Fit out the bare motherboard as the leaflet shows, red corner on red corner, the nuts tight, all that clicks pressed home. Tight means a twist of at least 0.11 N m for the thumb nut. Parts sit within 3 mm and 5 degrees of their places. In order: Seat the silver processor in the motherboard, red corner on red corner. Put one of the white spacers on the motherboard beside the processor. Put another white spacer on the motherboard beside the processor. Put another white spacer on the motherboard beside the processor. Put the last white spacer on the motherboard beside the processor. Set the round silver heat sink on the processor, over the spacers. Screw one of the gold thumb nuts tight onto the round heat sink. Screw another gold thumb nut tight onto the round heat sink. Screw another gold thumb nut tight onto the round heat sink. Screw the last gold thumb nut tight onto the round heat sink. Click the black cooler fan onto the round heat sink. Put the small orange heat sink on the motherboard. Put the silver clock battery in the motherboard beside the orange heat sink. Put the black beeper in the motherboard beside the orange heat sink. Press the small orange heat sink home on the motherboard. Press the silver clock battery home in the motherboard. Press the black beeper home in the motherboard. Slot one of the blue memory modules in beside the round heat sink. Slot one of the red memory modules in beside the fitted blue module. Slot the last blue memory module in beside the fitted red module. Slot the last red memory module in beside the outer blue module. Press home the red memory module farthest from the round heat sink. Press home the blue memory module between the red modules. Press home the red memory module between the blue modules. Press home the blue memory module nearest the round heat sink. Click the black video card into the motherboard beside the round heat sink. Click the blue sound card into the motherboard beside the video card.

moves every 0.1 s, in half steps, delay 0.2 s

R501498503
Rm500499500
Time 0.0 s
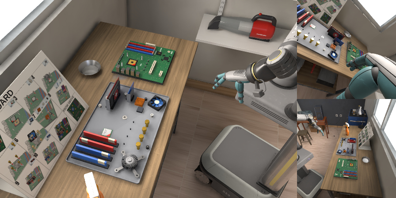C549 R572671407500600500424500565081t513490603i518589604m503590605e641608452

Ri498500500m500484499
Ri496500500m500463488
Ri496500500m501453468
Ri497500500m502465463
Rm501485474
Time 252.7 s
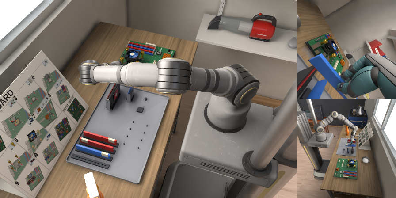C549 R480696449536592516529472591003t512529604i519543606m506546605e520626381

hold
hold
hold
hold
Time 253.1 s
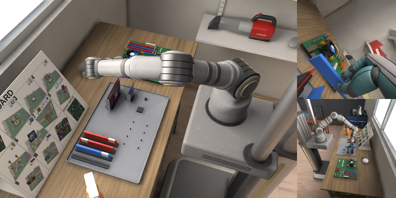C549 R482696453536592516529472591003t512529604i519543606m506546605e521626385

R507500535497500501500
R516500570492500502500
R528502621486500503500
R537502661483500506500t504511497i500498498m499496498
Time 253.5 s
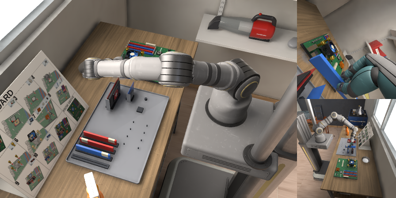C549 R482696454536592516529472591003t512529604i519544606m506546605e521626386

R541504685480500507500
R544504696479500508500
R546508697479498508500
R546512693482498508500
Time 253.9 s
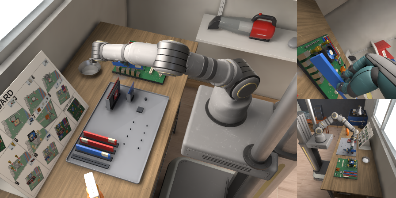C549 R486697474534594509530480593003t513529605i520544606m505546605e519625397

R543522682482498508500
R540536668484498507500
R534556646485498505500
R529574620488500504500
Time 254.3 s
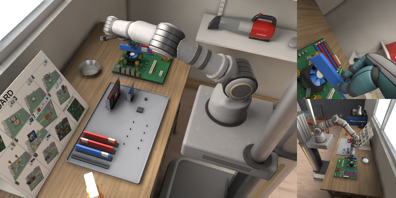C549 R492699502531595499530492595003t513529605i520544606m505546605e517627419

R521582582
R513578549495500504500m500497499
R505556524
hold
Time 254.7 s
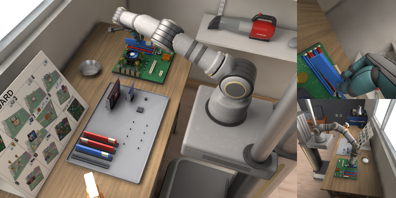C549 R497708522529595492530499595003t513529605i520544606m505546605e520639438

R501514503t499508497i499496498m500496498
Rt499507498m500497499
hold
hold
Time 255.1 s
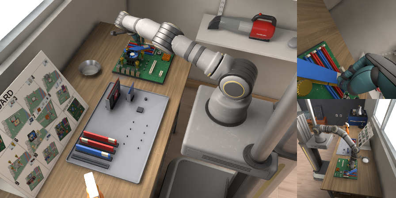C549 R497715525528596491530500595000t514535603i520542605m505543604e521644442

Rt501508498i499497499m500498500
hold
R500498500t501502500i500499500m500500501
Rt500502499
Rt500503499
